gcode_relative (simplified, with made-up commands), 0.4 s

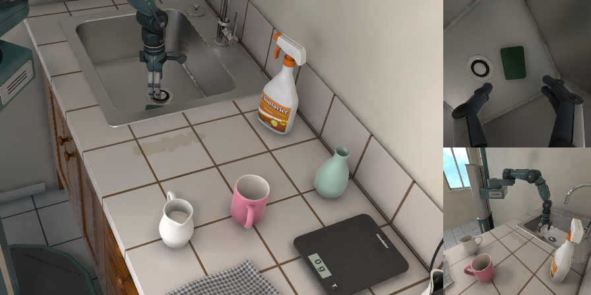R 516 -246 -25, 3 -10 -99, -97 -26 0, 76, tips 0 -46 122, 10 45 123, -10 45 123. Camera -676 -718 1012, 70 15 -70, 32 -94 12

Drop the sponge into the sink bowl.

G91 G1 X-5.6 Y2.2 Z56.7 A0.0 B0.0 C0.0 S105.9
M100 (thumb) 0.0 -14.2 0.3
M100 (index) 0.0 16.0 0.5
M100 (middle) 0.0 15.9 0.6
